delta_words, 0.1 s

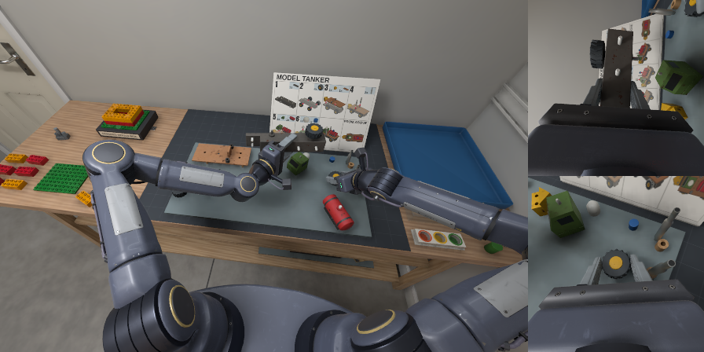R 260 642 493, -27 71 65, 92 0 38, 52. L 87 507 522, 64 1 77, -1 100 0, 46. Base. Camera 1501, 0 79 61, 100 0 0

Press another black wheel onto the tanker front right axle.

R down 1 tipaway 0 close 10 L up 1 tipaway 0 close 10 B500500500
